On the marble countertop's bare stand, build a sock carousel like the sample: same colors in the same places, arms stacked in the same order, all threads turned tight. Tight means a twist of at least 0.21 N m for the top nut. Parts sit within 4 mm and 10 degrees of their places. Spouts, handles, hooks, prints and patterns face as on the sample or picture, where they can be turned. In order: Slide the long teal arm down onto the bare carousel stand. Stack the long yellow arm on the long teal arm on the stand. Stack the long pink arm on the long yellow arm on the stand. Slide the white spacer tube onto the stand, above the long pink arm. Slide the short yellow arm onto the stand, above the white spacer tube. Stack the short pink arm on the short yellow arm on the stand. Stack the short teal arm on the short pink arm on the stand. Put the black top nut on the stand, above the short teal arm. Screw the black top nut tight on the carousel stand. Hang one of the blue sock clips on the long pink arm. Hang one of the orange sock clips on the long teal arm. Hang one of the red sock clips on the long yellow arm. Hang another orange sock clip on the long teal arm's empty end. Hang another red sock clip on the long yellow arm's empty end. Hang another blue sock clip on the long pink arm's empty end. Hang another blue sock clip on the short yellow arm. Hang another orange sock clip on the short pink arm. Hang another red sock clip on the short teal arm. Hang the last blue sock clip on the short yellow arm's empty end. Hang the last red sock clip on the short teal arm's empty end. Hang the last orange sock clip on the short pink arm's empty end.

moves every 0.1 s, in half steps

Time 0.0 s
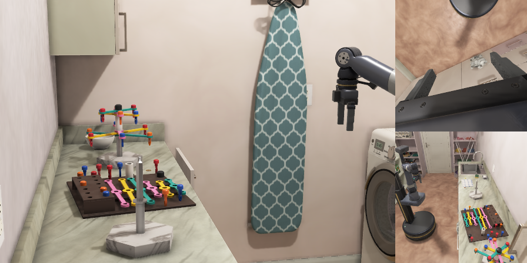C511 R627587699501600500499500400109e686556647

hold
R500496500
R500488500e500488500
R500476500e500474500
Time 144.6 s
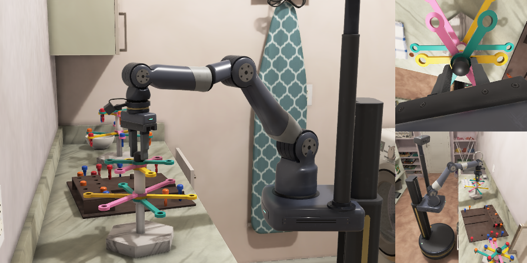C511 R460595624501600500430501572038e532538668

R503498503499412502500
R503498503499394502500
R503498503499390502500
R502498501500388500500
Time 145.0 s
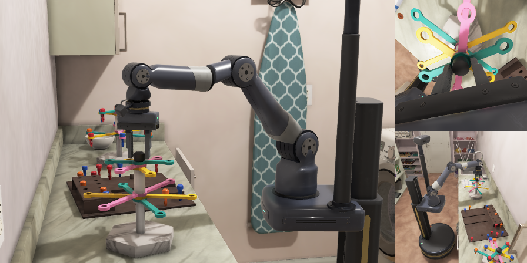C511 R460595624500600500400500506038e532538668

R502498501500390500500
R501498503499392502500
R503498503497390501500
R503498503498390499500
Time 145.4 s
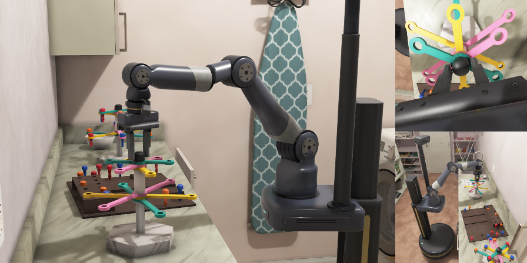C511 R460595624500600500428500430038e532538668

R503498503500390500500
R501498503499390502500
R504498502499390502500
R503498503499390502500
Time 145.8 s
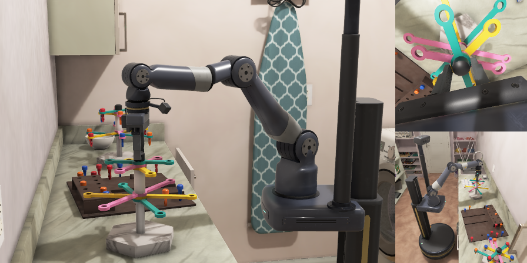C511 R460595624500600500504500400038e532538668

R501498503499390502500
R501498503500390500500
R504498502500390500500
R504498502499390502500
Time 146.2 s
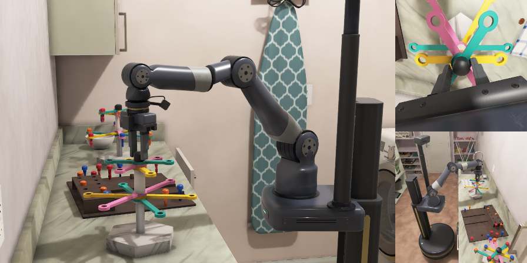C511 R460595624501600500577500436038e532538668

R503498503499390502500
R501498503500390500500
R501498503500388500500
R501498503497390501500
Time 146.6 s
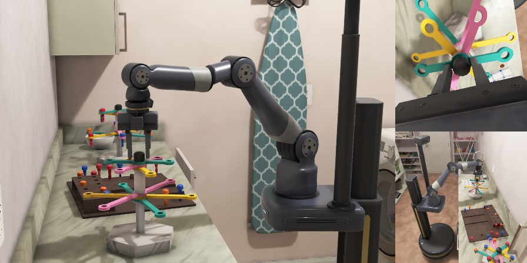C511 R460595624501600500599499514038e532538668

R503498503497390501500
R503498503499390502500
R504498502499392502500
R504498502499390502500
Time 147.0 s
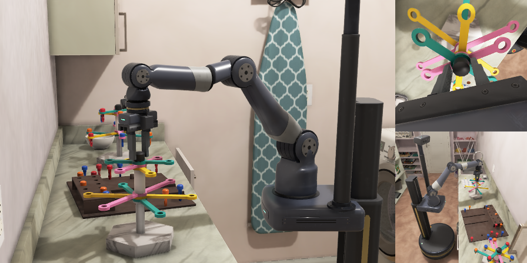C511 R460595624501600500556500583038e532538668

R501498503499390502500
R501498503499390502500
R503498503500398500500
R503498503500438500500
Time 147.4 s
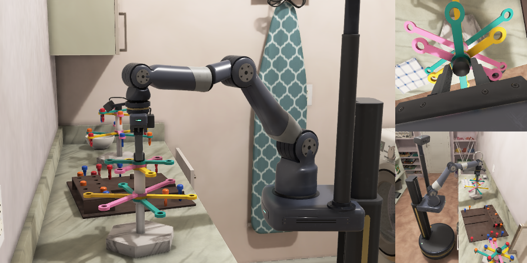C511 R460595624501600500478500598038e532538668

R501498503499478502500
hold
R503496503500500500500
hold
